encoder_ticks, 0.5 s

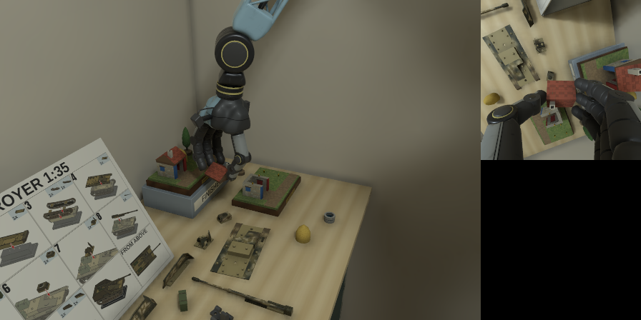R joints -29 71 26 88 -51 25 48, 559 552 143, 4 13 -99, 81 57 10, 51, tips 0 -38 176, 30 33 178, 0 37 178, -30 33 178. Torso joints 820. Camera -302 631 610, 88 -13 -47, -15 -99 -1
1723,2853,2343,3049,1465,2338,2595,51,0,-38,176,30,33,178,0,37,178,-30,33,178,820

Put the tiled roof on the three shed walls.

1684,2819,2256,3081,1516,2287,2820,36,0,-35,175,30,33,178,0,32,177,-30,33,179,819
